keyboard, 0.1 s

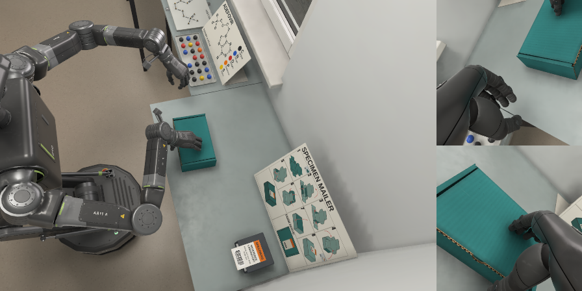R -33 1108 510, -3 100 -2, 94 4 33, 94, tips 15 -7 124, 21 101 125, 4 103 125, -13 101 122, -27 99 105. L -81 1043 777, -5 100 1, -92 -5 39, 21, tips 16 -29 125, 21 -64 126, 4 -65 125, -12 -65 121, -28 -67 109. Base. Camera 1200, 9 90 42, 99 -10 0

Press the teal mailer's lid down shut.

R> x2
